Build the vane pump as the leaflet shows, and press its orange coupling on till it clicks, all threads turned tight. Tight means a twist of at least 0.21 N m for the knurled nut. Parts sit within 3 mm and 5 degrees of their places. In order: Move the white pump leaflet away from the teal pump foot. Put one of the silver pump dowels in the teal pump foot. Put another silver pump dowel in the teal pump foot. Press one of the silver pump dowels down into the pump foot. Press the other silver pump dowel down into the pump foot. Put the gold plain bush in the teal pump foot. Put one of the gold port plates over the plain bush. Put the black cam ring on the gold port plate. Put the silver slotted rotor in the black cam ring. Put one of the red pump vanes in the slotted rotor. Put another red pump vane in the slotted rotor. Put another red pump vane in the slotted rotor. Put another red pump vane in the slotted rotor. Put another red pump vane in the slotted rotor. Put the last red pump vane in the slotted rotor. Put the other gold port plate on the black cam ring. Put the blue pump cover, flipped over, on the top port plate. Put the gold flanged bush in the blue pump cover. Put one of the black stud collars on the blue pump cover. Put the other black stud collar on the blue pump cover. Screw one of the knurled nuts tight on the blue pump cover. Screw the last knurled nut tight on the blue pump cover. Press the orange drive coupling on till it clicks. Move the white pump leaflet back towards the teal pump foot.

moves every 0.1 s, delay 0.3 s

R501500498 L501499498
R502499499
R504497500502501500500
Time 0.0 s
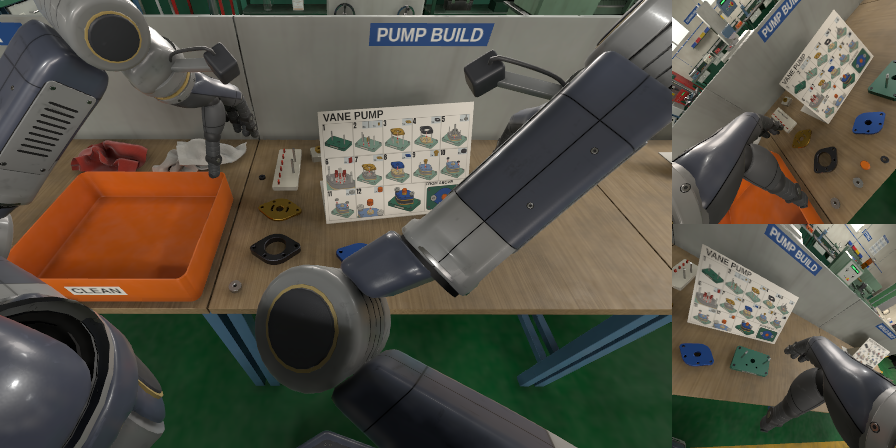C548 R555565333500600500528500596096t515488623i521606624m504606625r487607622l472604602e497557278 L455567355500600500472500404096t515512623i521394624m504394625r487393622l472396602e391560300 E517548

R509494503504503499500e507506507
R515491505506504497500e511512511
R519488507507505496500e515515514
R523485509509506496500e522517518
R526483510511507494500e527521519
R528482510511507493500e533525520
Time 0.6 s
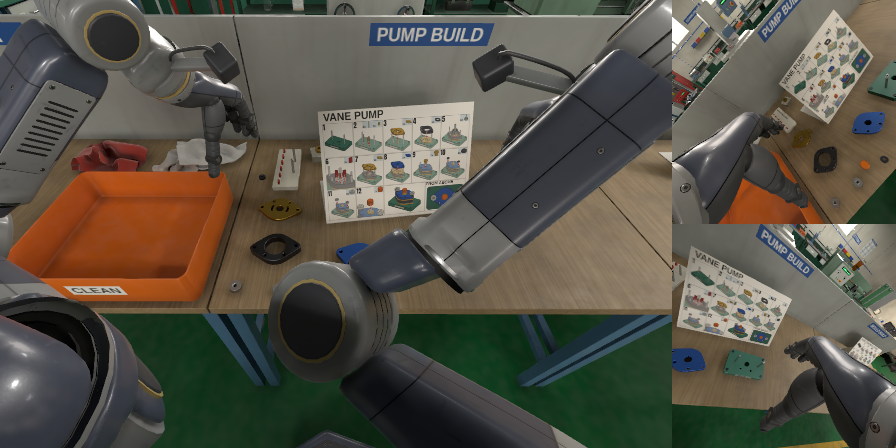C548 R559562335502600505531494595096t515488623i521606624m504606625r487607622l472604602e499560281 L455567355500600500472500404096t515512623i521394624m504394625r487393622l472396602e391559300 E517548

R529482510511506492500e537527519
R528484511511505491500e541529516
R526487511510504491500e547532513
R523492511508502491500e552533509
R521500511506500491500e554534503
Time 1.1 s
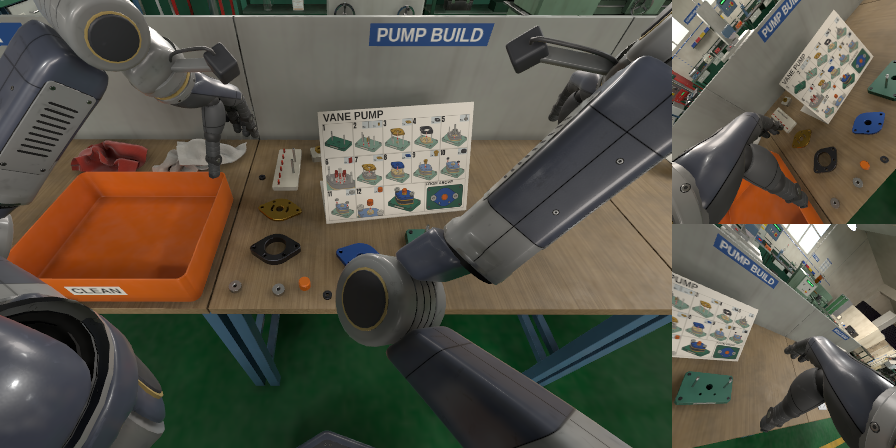C548 R573553342516596523540473587096t515488623i521606624m504606625r487607622l472604602e515572291 L455567355500600500472500404096t515512623i521394624m504394625r487393622l472396602e390560300 E517548

R518510511503499492500e554534497
R516520510500497494500e554533490
R514530508497496496500e552531484
R512539506495495499500e549530478
R510547503493495502500e544528473
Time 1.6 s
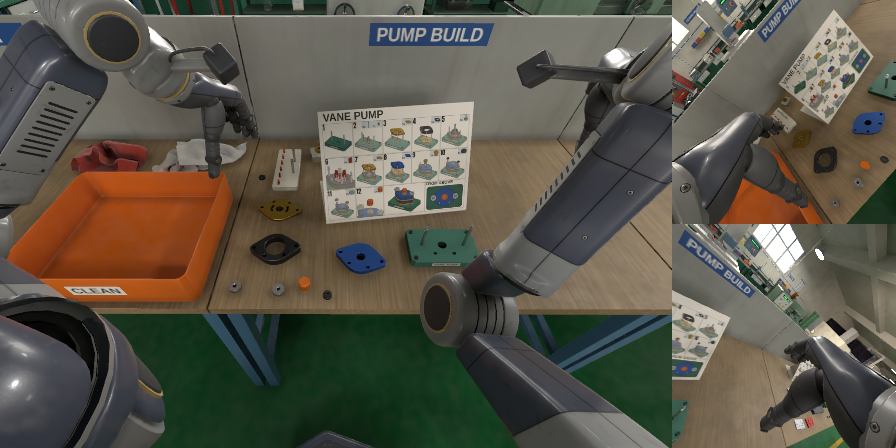C548 R585550349532589534537455581096t515488623i521606624m504606625r487607622l472604602e543589295 L455567355500600500472500404096t515512623i521394624m504394625r487393622l472396602e390560300 E517548

R508552498491495504500e539525470
R505556494490496506500e533523468
R503557490490496509500e527521467
R500555487490497510500e521518468
R498551484490498511500e516515471
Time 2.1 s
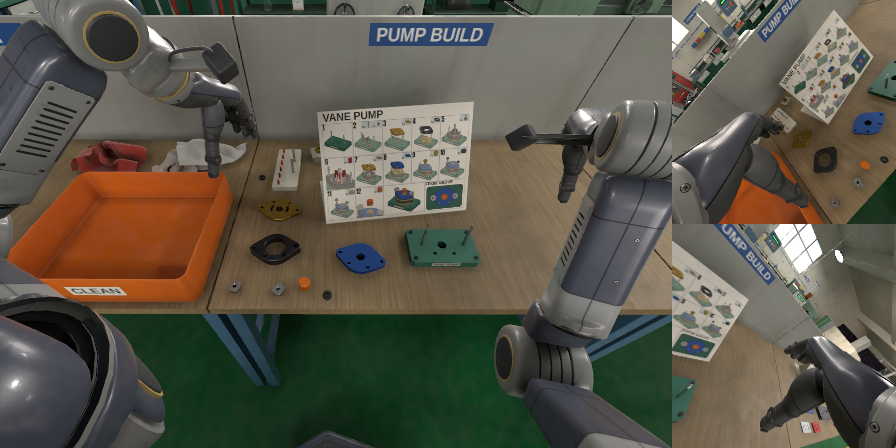C548 R591574352531591526528465589096t515488623i521606624m504606625r487607622l472604602e569605283 L455567355500600500472500404096t515512623i521394624m504394625r487393622l472396602e390560300 E517548

R496546483491498511500e512513474
R494539484492498511500e509511477
R494531485494499509500e506508481 L500499499
R495524488495500507500e504506485
R495517491496500506500e502504490
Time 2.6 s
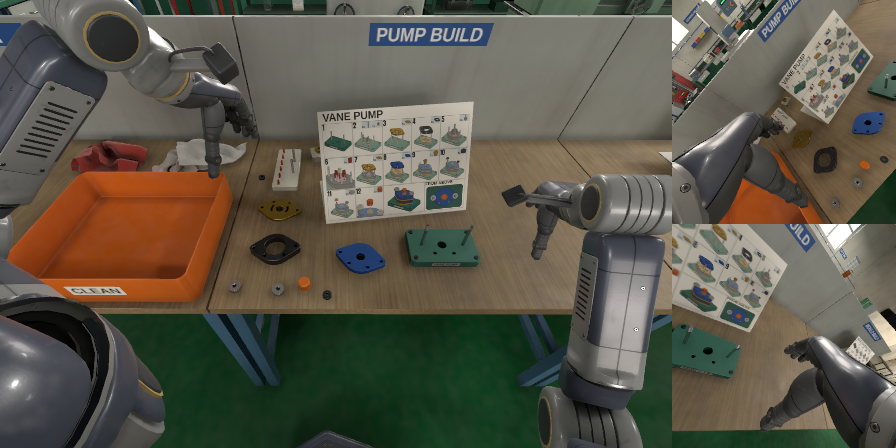C548 R590604345513599509528488595096t515488623i521606624m504606625r487607622l472604602e580615265 L455567355500600500472500404096t515512623i521394624m504394625r487393622l472396602e390560300 E517548

R497509494e501502495
R499503497499500501500
hold
hold
R501499499
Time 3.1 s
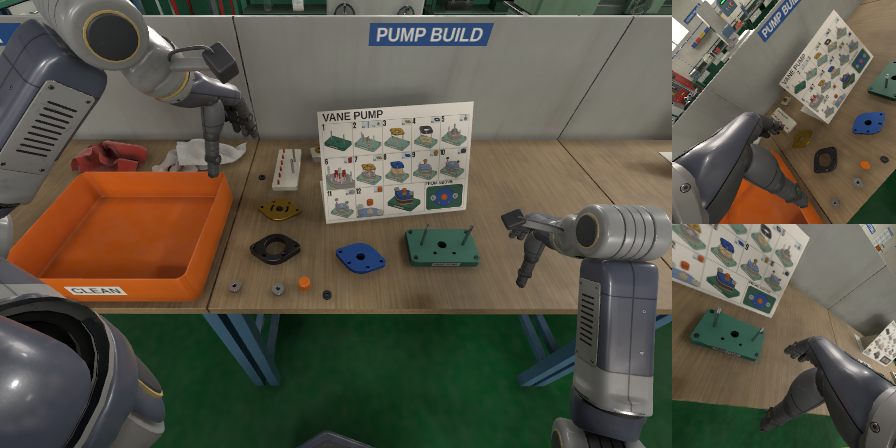C548 R587616339501600500528500596096t515488623i521606624m504606625r487607622l472604602e582619258 L455567356500600500472500404096t515512623i521394624m504394625r487393622l472396602e390560300 E517548

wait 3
R501499498
hold
R500499498
hold
hold
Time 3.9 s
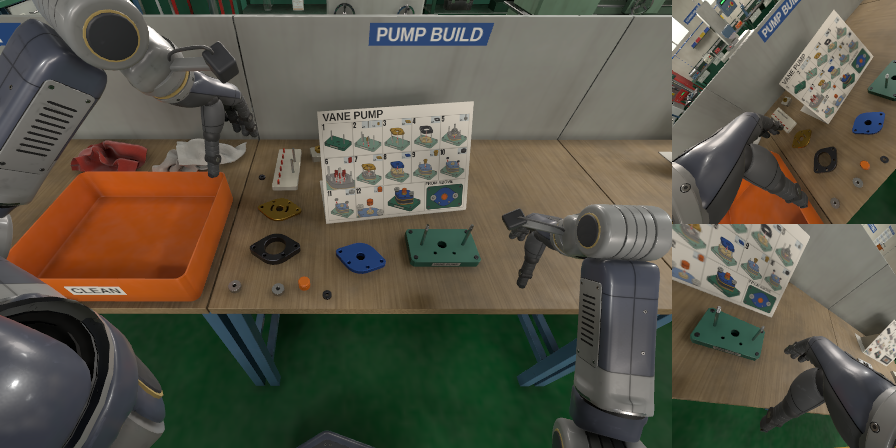C548 R587617339500600500528500596096t515488623i521606624m504606625r487607622l472604602e582619258 L455567355500600500472500404096t515512623i521394624m504394625r487393622l472396602e390560300 E517548

hold
Ri501500500r500494501l500499500
Ri502500500m501500500r500467498l502482507
Rm502500500r502439474l505451500
Ri502500500m502500500r502447453l507439474
Rr504473453l505459452
Rl503486463
Rr500499492l500500483
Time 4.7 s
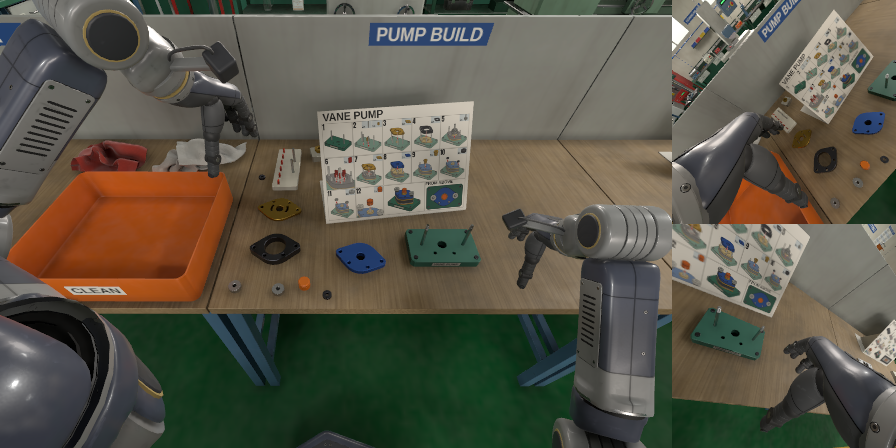C548 R587616339500600500528500596096t515488623i523605624m505606625r486567616l473580609e582619258 L455567355500600500472500404096t515512623i521394624m504394625r487393622l472396602e390560300 E517548

Rr500500498
R500496499t500507501i500490501m500492500r500500496l501501497
R500488499t500512501i500485501m500488500
R501480499t500513501i500487500m500488500
R501473499t500512500i500489500m500488500
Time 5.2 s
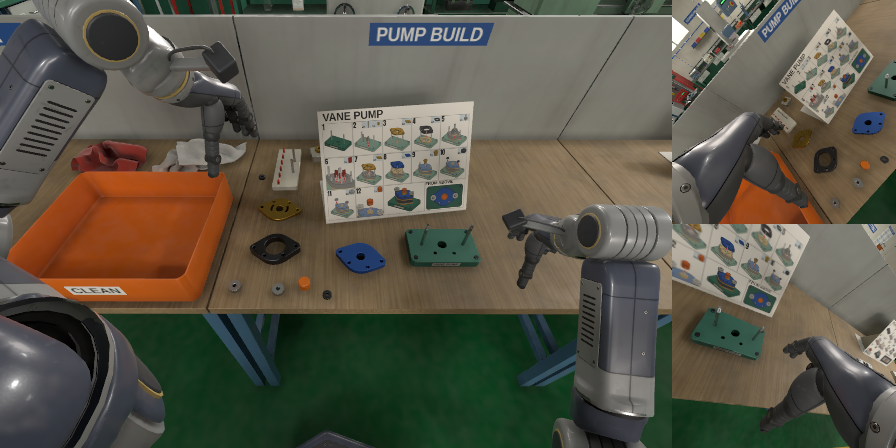C548 R587616339500600500528500596096t515488623i524605624m506606625r490540570l478538562e582619258 L455567355500600500472500404096t515512623i521394624m504394625r487393622l472396602e390560300 E517548

R500470498t500513500i500488500m500488500
R500471498t500512500i500495500m500488500
R500476499t500505500i500495500m500495500
R500481499t500503500i500498500m500496500
R501487499t500509499i499493499m500495499r500501499l500500499
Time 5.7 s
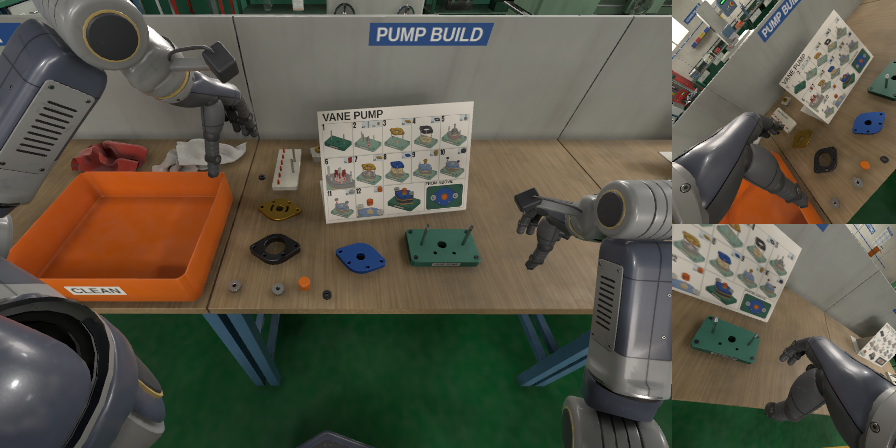C548 R587607339500600500528500596068t515505624i524586625m506589625r490540566l479539560e586613265 L455567355500600500472500404096t515512623i521394624m504394625r487393622l472396602e390560300 E517548

Rt500501500i500499500m500498500r500501500l500500499
Rt500499500i500501500l500500501
Rl500500501
hold
R500498499 L500498499
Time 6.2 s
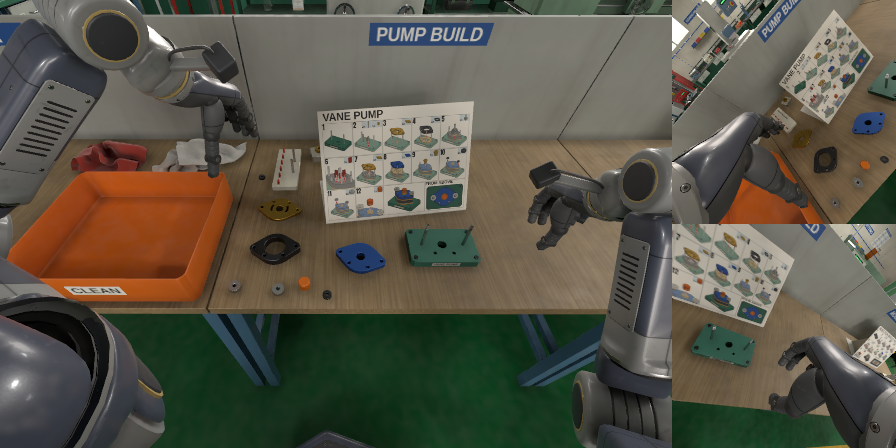C548 R587596339500600500528500596045t515517624i523577625m506578625r490540566l479539559e588608270 L455567355500600500472500404096t515512623i521394624m504394625r487393622l472396602e390560300 E517548

R500492499e501492499 L500492499e501492501
R500483499e501483498 L501483498e501483501
R500477498e501477499 L501476498e501477501
R500474498e501476501 L500474498e501476502
R501473498e501476503 L500474499e501476502
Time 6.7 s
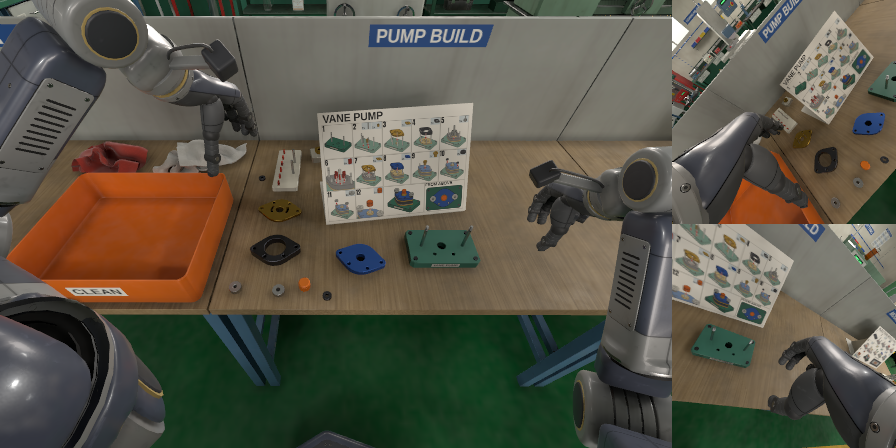C548 R587596339500600500528500596050t515514624i524579625m506579625r490541566l479539560e589607270 L455567356500600499472499404096t515512623i521394624m504394625r487393622l472396602e390559300 E517548

R501477499e500478502 L501477499e501478502
R500483499e499482498 L501482499e500482500
R500491499e498489496 L500490498e499489499
hold
L500500499
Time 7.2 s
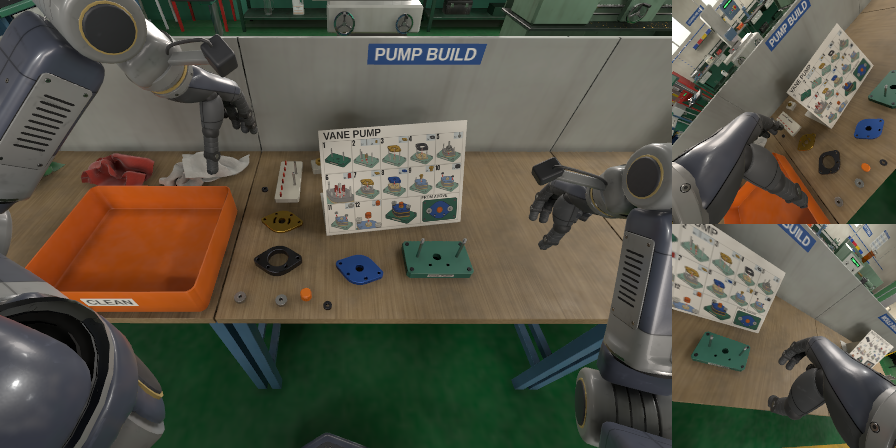C548 R587595339500600500528500596050t515514624i524579625m506579625r490541566l479539560e589608270 L455565356500600500472500404096t515512623i521394624m504394625r487393622l472396602e390560301 E517548

hold
hold
hold
B503499502
B509496505
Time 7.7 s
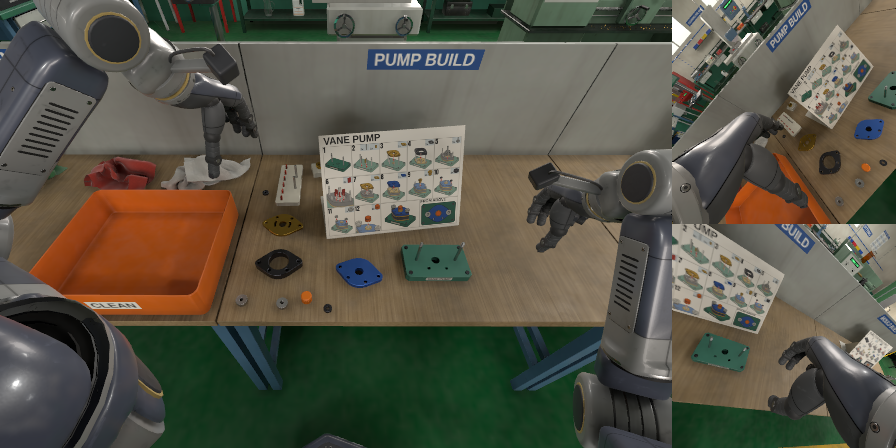C548 R587597339500600500528500596050t515514624i524579625m506579625r490541566l479539560e589608269 L455567356500600499472500404096t515512623i521394624m504394625r487393622l472396602e390560300 E517548

B518493510
B527489515
B534486519
B541484522
B546483525
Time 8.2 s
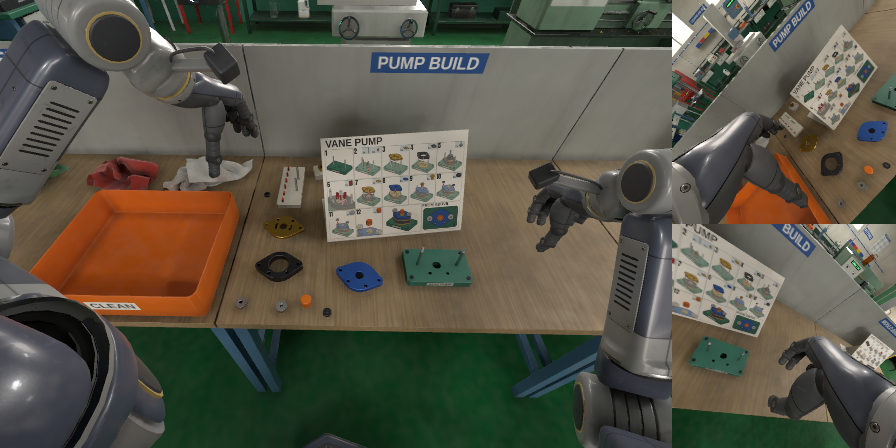C548 R588596340500600500528500596050t515514624i524579625m506579625r490541566l479539560e589608269 L455567356500600500472500404096t515512623i521394624m504394625r487393622l472396602e391560301 E517548

B550481528
B553480530
B555479531
B555479530
B553480530
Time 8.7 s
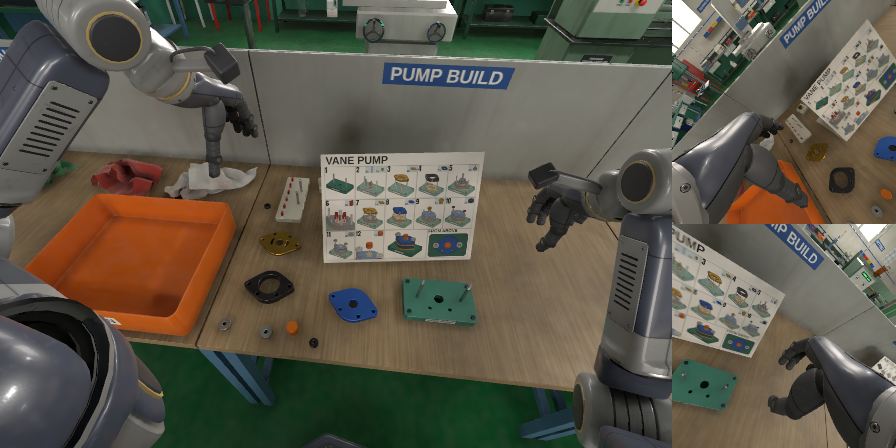C548 R587597339500600500528500596050t515514624i524579625m506579625r490541566l479539560e587608266 L455567356500600500472500404096t515512623i521394624m504394625r487393622l472396602e389560299 E517548

B551481529
B547482526
B542483523
B536486520
B529489516
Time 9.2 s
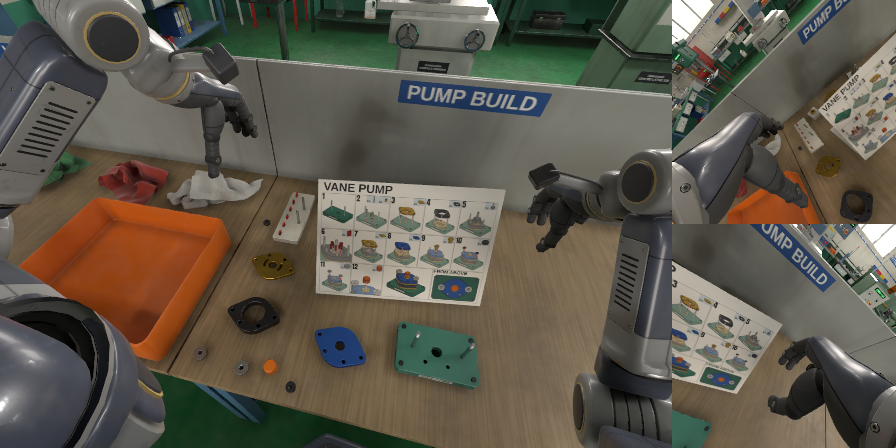C548 R587597339500600499528500596050t515514624i524579625m506579625r490541566l479539560e588608269 L455567355500600499472499404096t515512623i521394624m504394625r487393622l472396602e389560300 E517548

B521492512
L498499497 B512495507
hold
hold
hold
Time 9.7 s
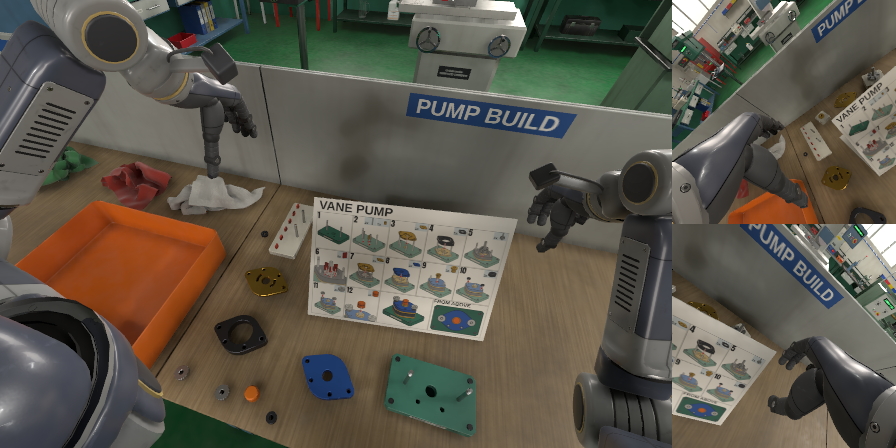C548 R587597338500600499528501596050t515514624i524579625m506579625r490541566l479539560e588608267 L454567355500600499472499404096t515512623i521394624m504394625r487393622l472396602e389560299 E517548

hold
hold
hold
hold
hold
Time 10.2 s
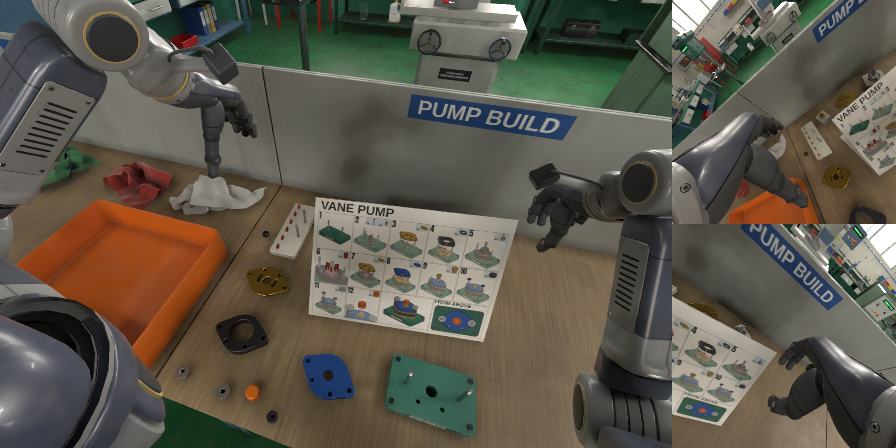C548 R587596339500600500528500596050t515514624i524579625m506579625r490541566l479539560e589608270 L455567355500600500472500404096t515512623i521394624m504394625r487393622l472396602e390560301 E517548

hold
E490503
E468509
L501500500 E444516
E434519
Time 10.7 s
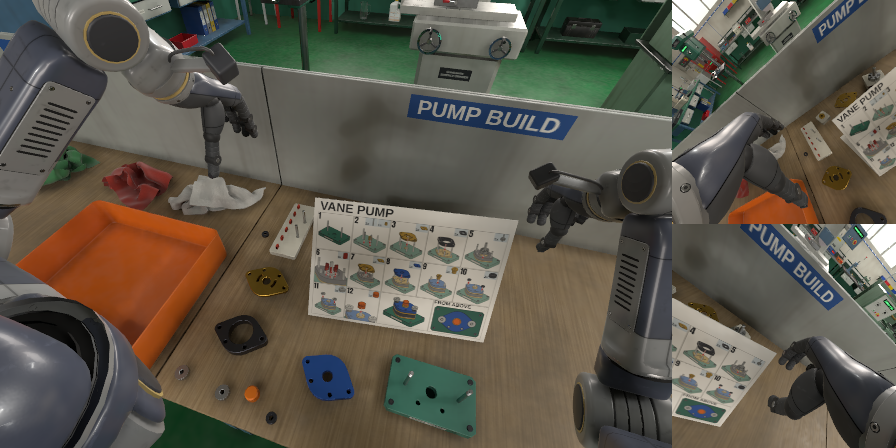C548 R587597339500600500528500596050t515514624i524579625m506579625r490541566l479539560e589608269 L455567355500600500472500404096t515512623i521394624m504394625r487393622l472396602e390560300 E517548

E446516
hold
hold
hold
hold
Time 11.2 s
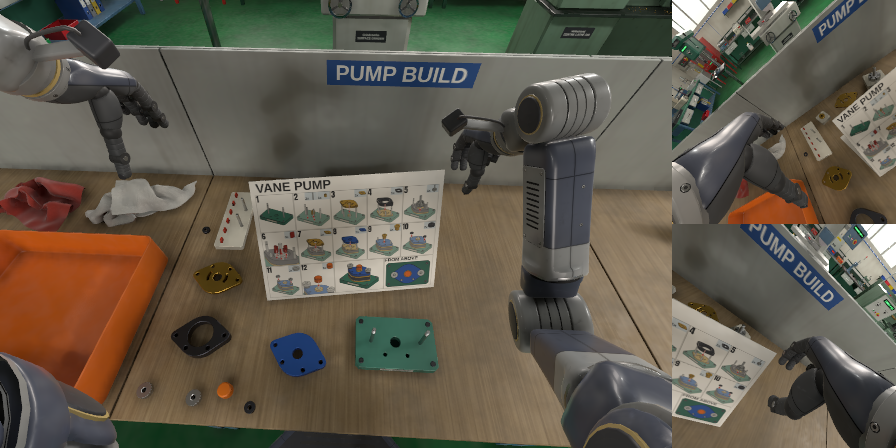C553 R555595360500600500501500600050t515514624i524579625m506579625r490541566l479539560e575606293 L423566341500600500499500400096t515512623i521394624m504394625r487393622l472396602e376559270 E502553

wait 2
R499500500
R490500502497499500500
R478499505494498500500
R465499509492498499500
R455500511489497499500
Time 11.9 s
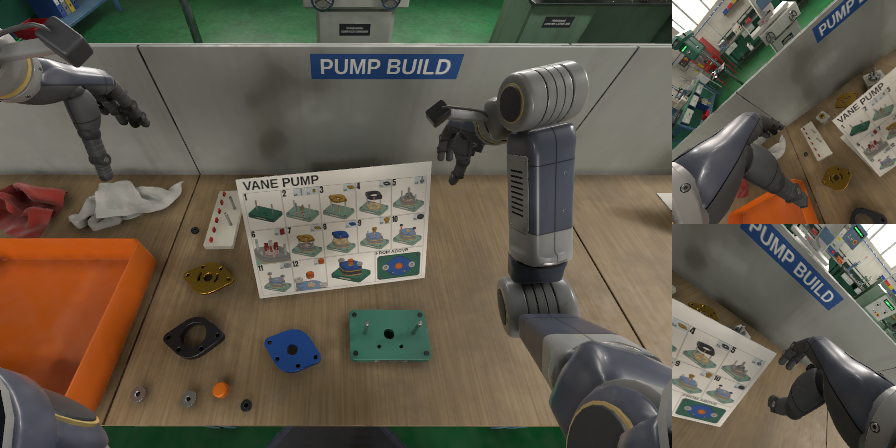C553 R552595362500600500498500600050t515514624i524579625m506579625r490541566l479539560e573606296 L420566339500600500502500400096t515512623i521394624m504394625r487393622l472396602e375558267 E500553

R446500514487496499500
R440500516485496499500
R439500515485496499500
R442500514486496499500
R449500513488497500500
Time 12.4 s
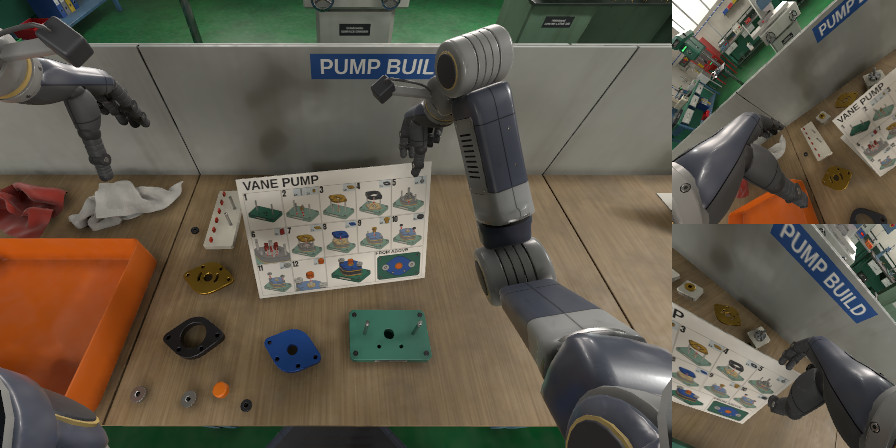C553 R534595366502599484494516599050t515514624i524579625m506579625r490541566l479539560e563596307 L420566339500600500502500400096t515512623i521394624m504394625r487393622l472396602e375558267 E500553

R459500511491498500500
R472502507494498500500
R484504503496499501500
R494503501
hold
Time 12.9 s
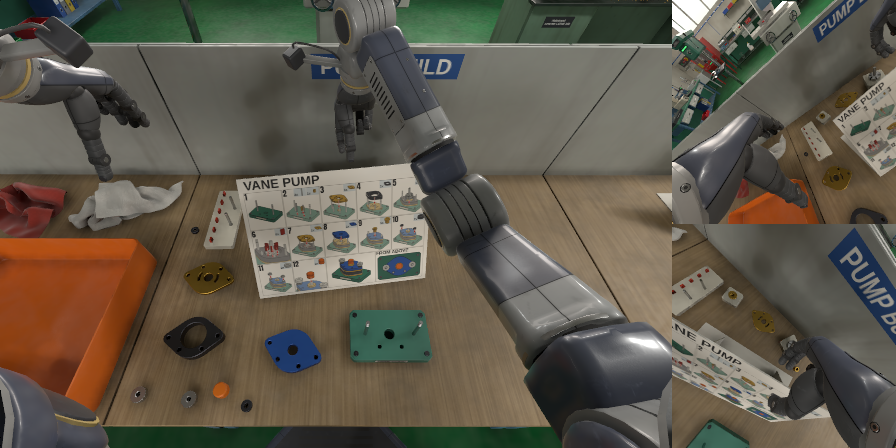C553 R501596373507590457488544589050t515514624i524579625m506579625r490541566l479539560e540576317 L420566338500600500502500400096t515512623i521394624m504394625r487393622l472396602e375558266 E500553

hold
hold
R502506493
R504513488
R505517486500499500500
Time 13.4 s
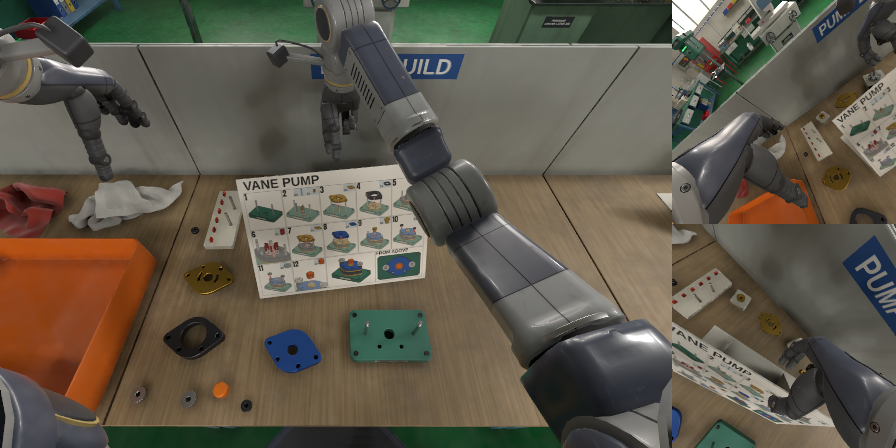C553 R496597374507588453487547587050t515514624i524579625m506579625r490541566l479539560e536572317 L421566338500600500502500400096t515512623i521394624m504394625r487393622l472396602e375558267 E500553

R504518487
R504518488500500500500
R503517488
R502515490e507513495
R502512492
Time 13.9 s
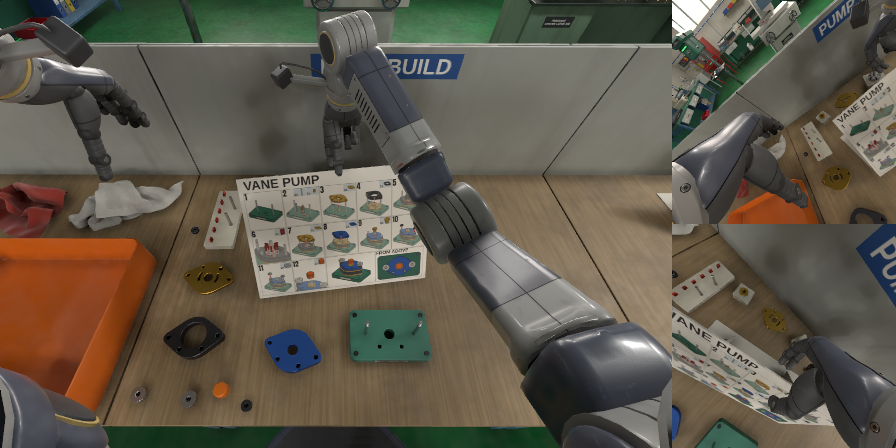C553 R497604369507588454486547587050t515514624i524579625m506579625r490541566l479539560e539582315 L420566339500600500502500400096t515512623i521394624m504394625r487393622l472396602e375558267 E500553

R502506495
hold
R501500499
hold
Rt500505500i500496500m500496500
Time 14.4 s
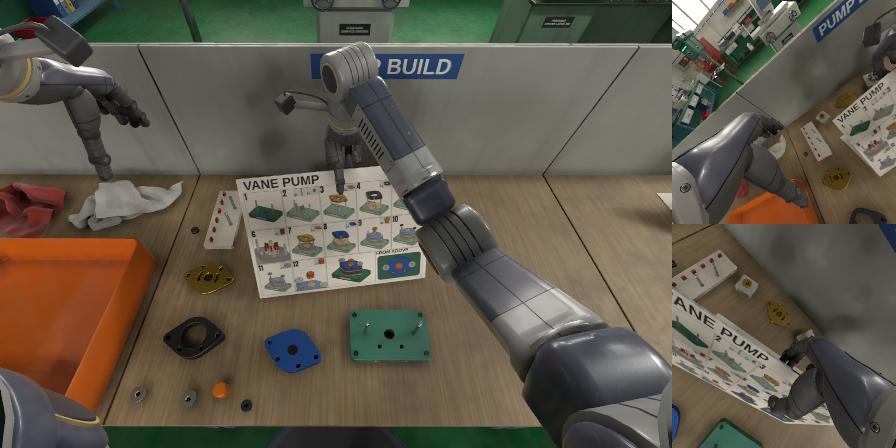C553 R498611365507588454486547587050t515514624i524579625m506579625r490541566l479539560e542589312 L420566339500600500502500400096t515512623i521394624m504394625r487393622l472396602e375558267 E500553

Ri500495500m500495500
Rt500505500i500495500m500495500
Rt500504500i500495500m500495500
Rt500504500i500495500m500495500
Rt500504500i500495500m500495500
Rt500504500i500495500m500495500
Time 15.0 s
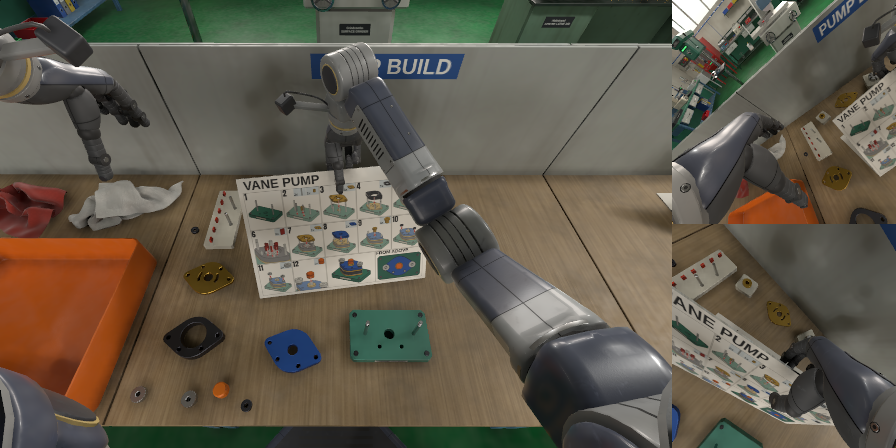C553 R498611365507588454486547587040t515519624i524574625m506574625r490541566l479539560e542589312 L420566339500600500502500400096t515512623i521394624m504394625r487393622l472396602e375558267 E500553

Rt500504500i500495500m500495500
Rt500504500i500495500m500495500
Rt500504500i500495500m500495500
Rt500504500i500495500m500495500
Rt500505500i500495500m500495500
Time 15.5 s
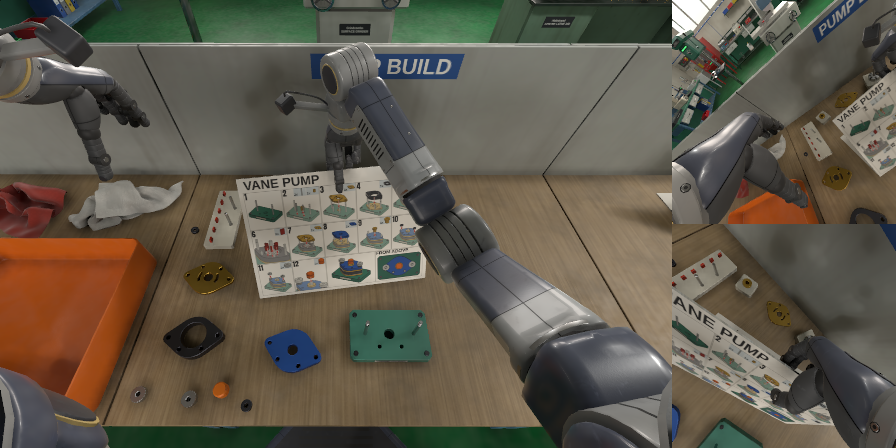C553 R498611365507588454486547587025t515525624i524566625m506565625r490541566l479539560e542589312 L420566339500600500502500400096t515512623i521394624m504394625r487393622l472396602e375558267 E500553

Rt500505500i500495500m500500499
Rt500505500i500494500
Rt500505500i500499500m500502500
Rt500505500
Rt499505500
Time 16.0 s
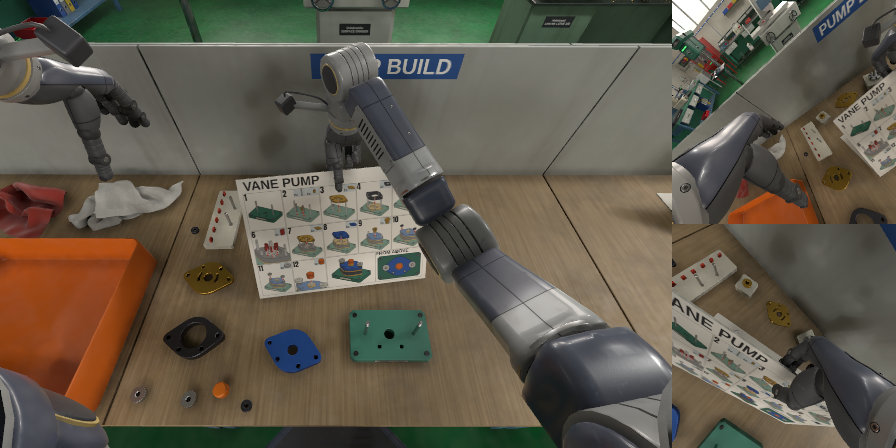C553 R498611365507588454486547587013t515532624i524559626m506561625r490541566l479539560e542589312 L420566339500600500502500400096t515512623i521394624m504394625r487393622l472396602e375558266 E500553

Rt499505500
Rt500505500
Rt501504498i499496498m500498499
Rt502519491i498488495m500490495r500500498l500500498
Rt505534480i496480491m499482491r500500497l501500497
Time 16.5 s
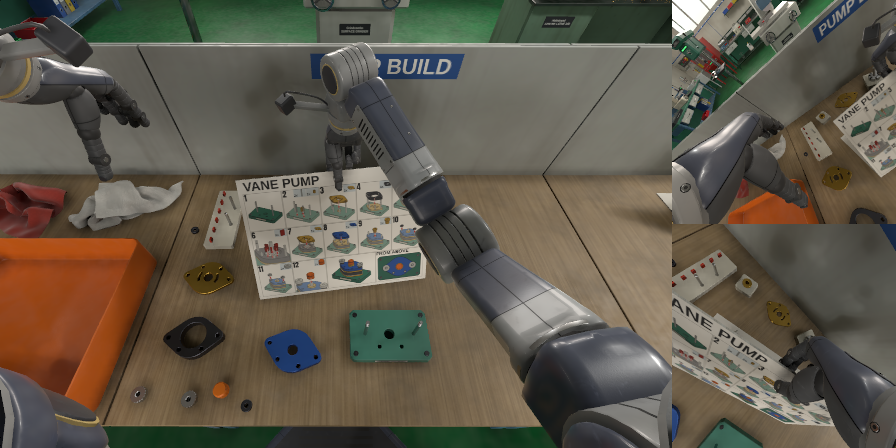C553 R498611365507588454486547587007t515539625i524559626m506562625r490541566l479539560e542589312 L420566339500600500502500400096t515512623i521394624m504394625r487393622l472396602e375558266 E500553

Rt508543469i494473487m499478488r500500497
Rt508541469i494473486m499480488r500500497l501501497
Rt508541469r500500497
Rr500500497l500500498
Rr500500497l500500498
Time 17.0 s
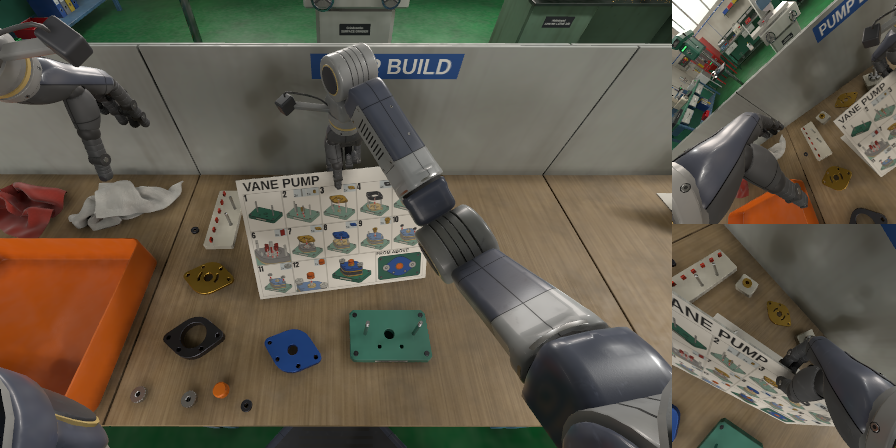C553 R498611365507588454486547587000t515545622i524556625m505557623r490541563l479539557e542589312 L420566339500600500502500400096t515512623i521394624m504394625r487393622l472396602e375558266 E500553

hold
Rr500501497l500501498
hold
hold
Rt507541470r500501499l500501498
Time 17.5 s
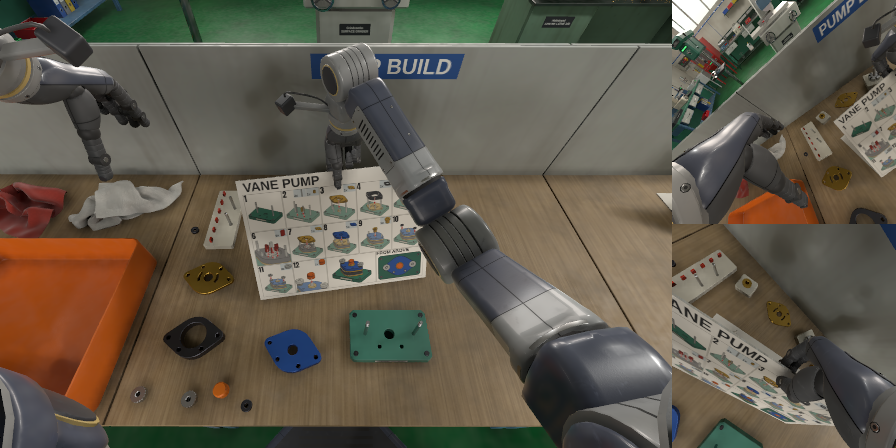C553 R498611365507588454487547587000t516546622i524556625m505557623r490540559l479540554e542589312 L420566338500600500502500400096t515512623i521394624m504394625r487393622l472396602e375558266 E500553

hold
hold
Rr499501499
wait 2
R502498498
R502497498
hold
R501497499
R501496499
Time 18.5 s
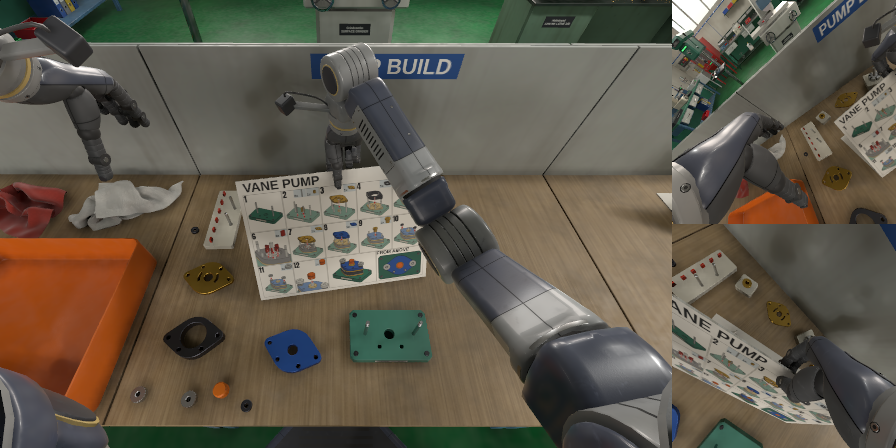C553 R498611365507588454486547587000t515546622i524556625m505557623r490543556l478542551e542589312 L420566338500600500502500400096t515512623i521394624m504394625r487393622l472396602e375558266 E500553

R501495498
R501494498
R501492499
R501490499
R501488499
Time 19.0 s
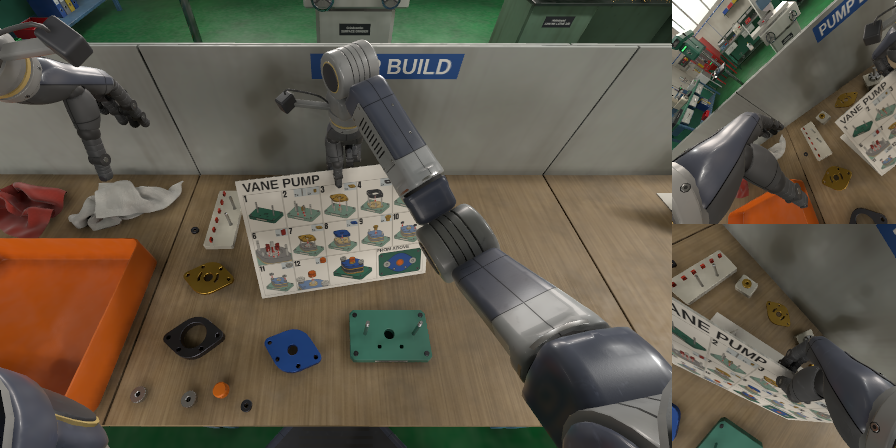C553 R498610365507588454486547587000t515546622i524556625m505557623r490543556l478542551e542589312 L420566338500600500502500400096t515512623i521394624m504394625r487393622l472396602e375558266 E500553

R501487499t507540470i494473485
R501487499
R501490498499500500500
R501492498
hold
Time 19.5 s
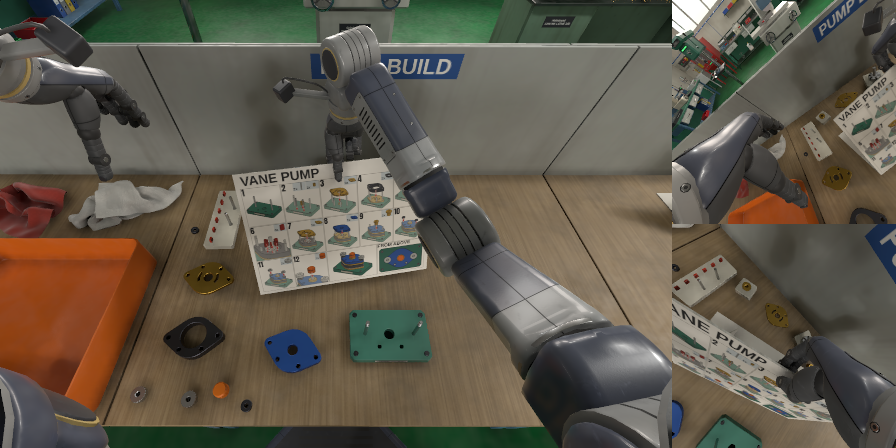C553 R498605365507589454486547587000t515545622i524556625m505557623r490543556l478542551e541586313 L420566338500600500502500400096t515512623i521394624m504394625r487393622l472396602e375558266 E500553

hold
hold
R506498499
R512498498500501500500
R517497498
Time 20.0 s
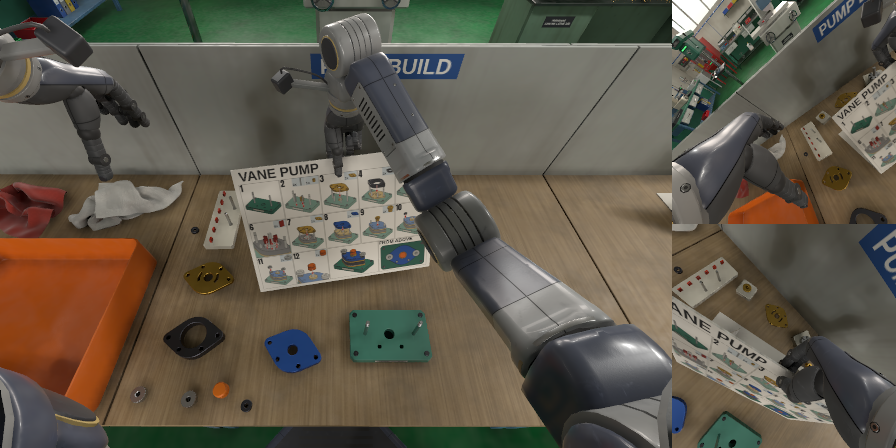C553 R498602365507588453486547587000t515545622i523557625m505557623r490543556l478542551e541584314 L420566338500600500502500400096t515512623i521394624m504394625r487393622l472396602e375558266 E500553

R521497498
R526496497
R530495497e520503499
R535495497500501500500e532498501
R539495496499501500500e541494500
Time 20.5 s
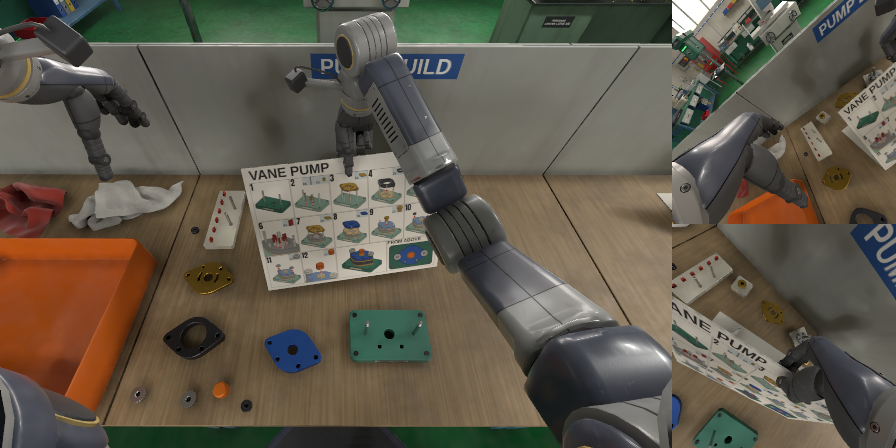C553 R503602365507588454487547587000t515545622i523556625m505557623r490543556l478542551e545586314 L420566338500600500502500400096t515512623i521394624m504394625r487393622l472396602e375558266 E500553

R543494496499501500500e543492498
R545494496e541493495
R545494496500502500500e537494493
R544494496e533494492
R544494496499501500500t507540471i495472484m499481489e531493491
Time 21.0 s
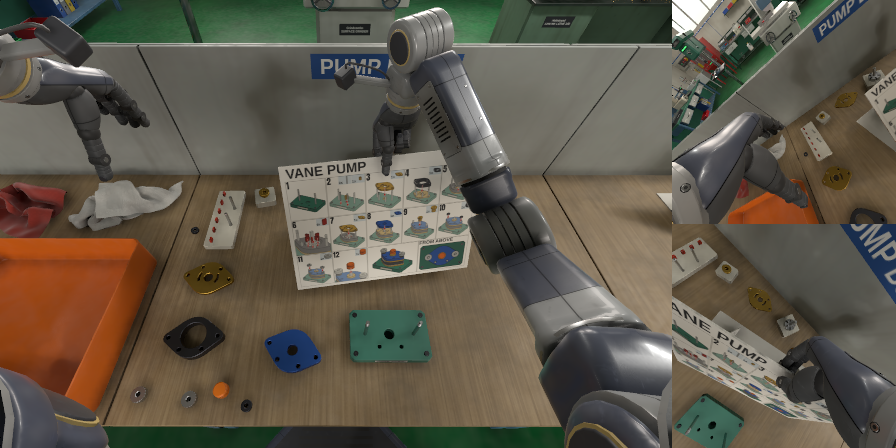C553 R524600364506588453488547587000t515545622i523556625m505557623r490543556l478542551e563585313 L420566338500600500502500400096t515512623i521394624m504394625r487393622l472396602e375558266 E500553

R545494496499501500500e529493490
R545494496e533489487
R545494496500501499500e537482485
R545494496e538478482 L501499498
R545494496500501500500e535477481
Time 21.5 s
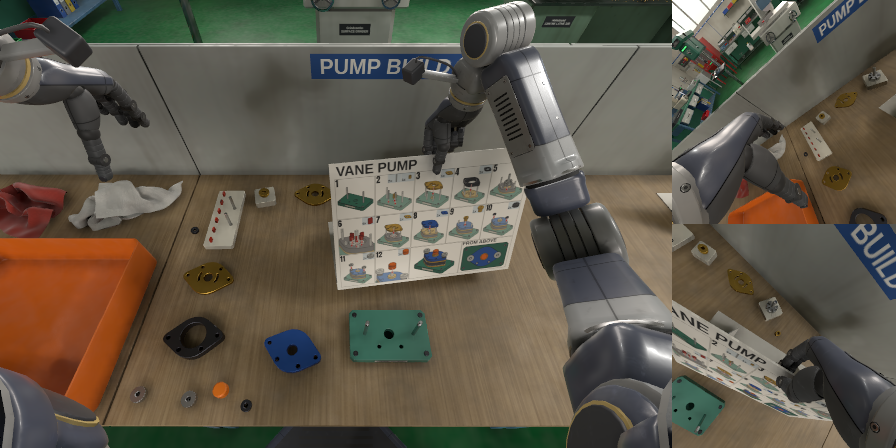C553 R548597362505588453490547588000t515545622i523556625m508557623r490543556l478542551e582583308 L420566338500600500502500400096t515512623i521394624m504394625r487393622l472396602e375558266 E500553

R544494496e532474480
R544494496500502500500e528472481
R544494497e520481483
R544495497500501500500e512491488
R544495496499501500500e509492490
